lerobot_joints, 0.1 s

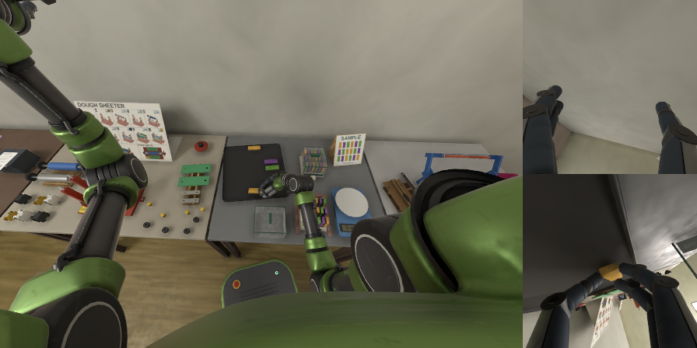R joints 4 -11 115 22 -59 -141, 488 -116 30, 18 71 -68, -88 42 21, 18, tips 0 -18 145, 12 21 147, -12 13 145. L joints 11 63 114 -4 -110 -7, 715 346 728, 94 17 28, 26 16 -95, 126, tips 0 75 145, 12 -74 147, -12 -74 147. Torso joints 589. Base. Head -14 57. Camera 102 -16 781, 53 -13 -84, -24 -97 0
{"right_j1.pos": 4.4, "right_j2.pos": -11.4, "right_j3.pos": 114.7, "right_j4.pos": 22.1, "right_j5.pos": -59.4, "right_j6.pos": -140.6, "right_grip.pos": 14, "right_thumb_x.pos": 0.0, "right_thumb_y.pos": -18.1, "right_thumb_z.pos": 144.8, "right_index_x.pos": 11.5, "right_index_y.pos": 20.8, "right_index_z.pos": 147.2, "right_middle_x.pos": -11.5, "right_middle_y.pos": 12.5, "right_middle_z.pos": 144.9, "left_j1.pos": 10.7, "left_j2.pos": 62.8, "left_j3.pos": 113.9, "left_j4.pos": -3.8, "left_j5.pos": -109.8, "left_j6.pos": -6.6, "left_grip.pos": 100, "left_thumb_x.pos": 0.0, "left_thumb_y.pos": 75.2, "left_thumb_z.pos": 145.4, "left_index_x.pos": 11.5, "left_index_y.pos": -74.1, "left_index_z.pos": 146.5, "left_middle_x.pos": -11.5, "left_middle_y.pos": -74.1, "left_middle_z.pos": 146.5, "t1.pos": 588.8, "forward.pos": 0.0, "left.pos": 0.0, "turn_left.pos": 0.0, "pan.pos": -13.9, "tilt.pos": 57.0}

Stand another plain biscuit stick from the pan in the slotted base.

{"right_j1.pos": 0.0, "right_j2.pos": -9.3, "right_j3.pos": 120.8, "right_j4.pos": 9.3, "right_j5.pos": -70.0, "right_j6.pos": -136.6, "right_grip.pos": 3, "right_thumb_x.pos": 0.0, "right_thumb_y.pos": -17.1, "right_thumb_z.pos": 144.8, "right_index_x.pos": 11.5, "right_index_y.pos": 14.3, "right_index_z.pos": 145.2, "right_middle_x.pos": -11.5, "right_middle_y.pos": 15.5, "right_middle_z.pos": 145.9, "left_j1.pos": 10.7, "left_j2.pos": 62.8, "left_j3.pos": 113.9, "left_j4.pos": -3.8, "left_j5.pos": -109.8, "left_j6.pos": -6.6, "left_grip.pos": 100, "left_thumb_x.pos": 0.0, "left_thumb_y.pos": 75.2, "left_thumb_z.pos": 145.4, "left_index_x.pos": 11.5, "left_index_y.pos": -74.1, "left_index_z.pos": 146.5, "left_middle_x.pos": -11.5, "left_middle_y.pos": -74.1, "left_middle_z.pos": 146.5, "t1.pos": 588.9, "forward.pos": -0.3, "left.pos": -0.1, "turn_left.pos": 0.0, "pan.pos": -13.7, "tilt.pos": 56.9}
